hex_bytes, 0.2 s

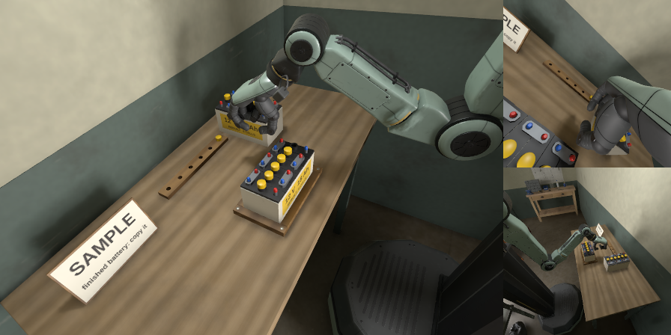R -30 425 562, 2 100 3, -88 1 47, 13, tips 22 33 128, 23 79 130, 8 52 89, -14 48 80. Base. Camera 539, -6 70 71, 100 9 0

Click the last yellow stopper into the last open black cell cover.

773A5A8F58107D177BE3B800800800800800800800800800800800800800800800
